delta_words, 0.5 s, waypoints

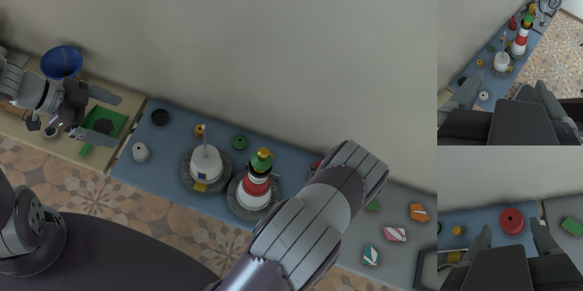R 293 994 421, 22 73 64, 94 1 -33, 71. L -221 734 429, 73 69 3, 4 0 -100, 94. Base. Camera 1098, 0 89 45, 100 0 0

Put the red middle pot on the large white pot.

R right 12 down 49 away 37 cw 5 L right 0 tipaway 0 B500500500
